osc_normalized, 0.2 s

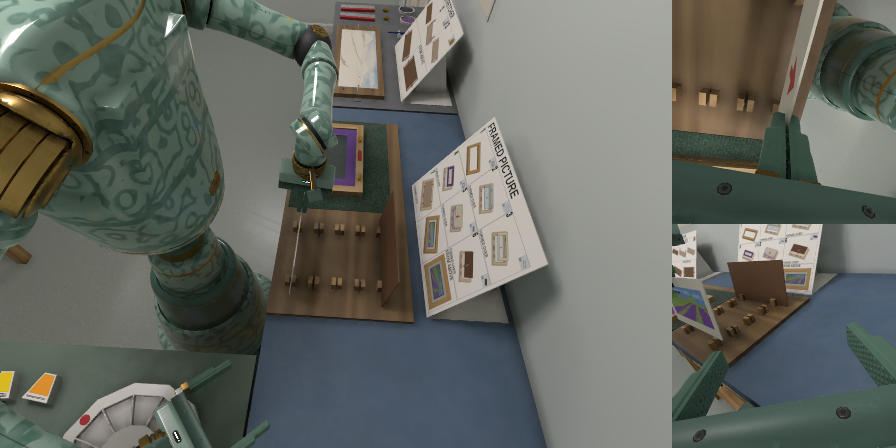R 276 -386 139, 72 67 -18, 68 -73 1, 110. L 327 17 160, -13 -1 -99, -99 -1 13, 1. Base. Camera 412 -511 799, -1 60 -80, 100 7 4

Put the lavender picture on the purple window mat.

[0.000, 0.000, 0.000, 0.000, 0.000, 0.000, -1.00, 0.021, 0.192, 0.145, 0.000, 0.000, 0.000, 1.00, 0.000, 0.000, 0.000]
